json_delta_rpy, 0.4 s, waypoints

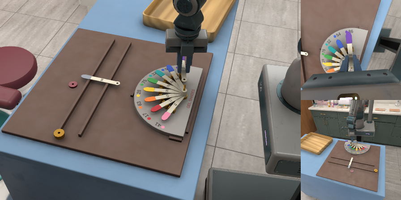R 409 -37 975, -1 0 -100, -99 -15 1, 13. Camera 401 770 1657, 9 -69 -71, -99 -14 2

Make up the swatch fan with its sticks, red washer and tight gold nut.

{"arm": {"position": {"x": -0.9, "y": 4.8, "z": -1.1}, "grip": 0.00}}
